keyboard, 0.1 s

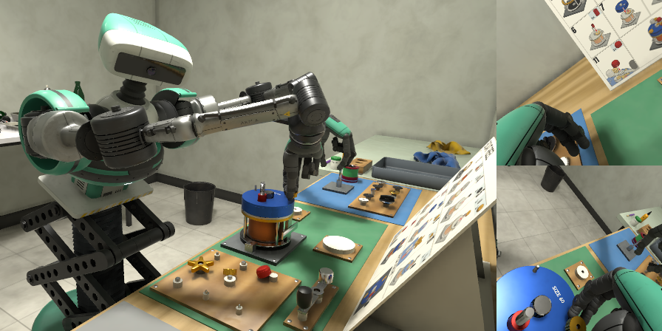R 103 240 723, 0 100 0, 10 0 99, 14, tips 18 34 123, 24 62 124, 7 63 124, -10 40 62, -21 39 56. L 235 224 931, 0 100 0, -89 0 45, 29, tips 15 -24 124, 24 -69 125, 6 -69 125, -10 -40 66, -22 -40 59. Base. Camera 356, 1 25 97, 100 -5 0

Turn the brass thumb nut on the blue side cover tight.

R> x13 thumb 0 1 0 index -1 -1 0 middle -1 -2 0 ring 0 0 -2
